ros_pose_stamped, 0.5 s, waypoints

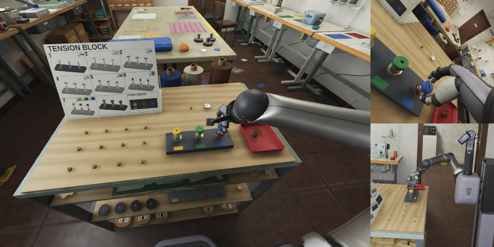R 453 -180 91, 0 0 -100, 99 -10 0, 38, tips 13 14 104, 20 65 106, 5 65 105, -8 34 55. Base. Head -7 47. Camera 130 -11 471, 68 -8 -73, -12 -99 0
pose: {position: {x: 0.4528, y: -0.1802, z: 0.0913}, orientation: {x: 0.742, y: 0.670, z: 0.001, w: 0.001}}
gripper: {position: 0.0384}
thumb: {thumb_x: 0.0125, thumb_y: 0.0138, thumb_z: 0.1044}
index: {index_x: 0.0204, index_y: 0.0648, index_z: 0.1057}
middle: {middle_x: 0.0053, middle_y: 0.0648, middle_z: 0.1050}
ring: {ring_x: -0.0082, ring_y: 0.0340, ring_z: 0.0552}
base: {forward: 0.0000, left: 0.0000, turn_left: 0.000}
head: {pan: -0.119, tilt: 0.819}

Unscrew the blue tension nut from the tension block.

pose: {position: {x: 0.4520, y: -0.1801, z: 0.0895}, orientation: {x: 0.739, y: 0.674, z: 0.001, w: 0.000}}
gripper: {position: 0.0248}
thumb: {thumb_x: 0.0125, thumb_y: 0.0238, thumb_z: 0.1044}
index: {index_x: 0.0194, index_y: 0.0588, index_z: 0.1057}
middle: {middle_x: 0.0052, middle_y: 0.0548, middle_z: 0.1050}
ring: {ring_x: -0.0082, ring_y: 0.0335, ring_z: 0.0546}
base: {forward: -0.0001, left: -0.0001, turn_left: 0.000}
